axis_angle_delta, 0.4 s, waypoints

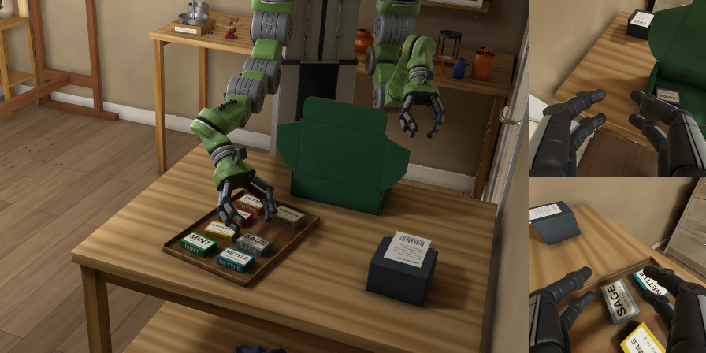R 821 -348 83, 78 34 -53, 40 -92 0, 66, tips 18 -41 146, 18 41 146, -18 41 146, -18 -40 146. L 540 140 162, 75 -13 -65, -17 -98 0, 31, tips 18 23 147, 18 -24 147, -18 -24 147, -18 24 147. Base. Camera 1992 -539 808, -87 16 -46, 15 99 5

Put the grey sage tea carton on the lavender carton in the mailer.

right position: 1.0 0.4 -4.8; rotation: -0.29 -0.47 -0.84 0.1; gripper: 6.6; thumb: 0.0 0.0 0.0; index: 0.0 0.0 0.0; middle: 0.0 0.0 0.0; ring: 0.0 0.0 0.0
left position: 0.1 0.0 0.0; gripper: 3.1; thumb: 0.0 0.0 0.0; index: 0.0 -0.1 0.0; middle: 0.0 -0.1 0.0; ring: 0.0 0.1 0.0
base: 0.0 0.0 0.0
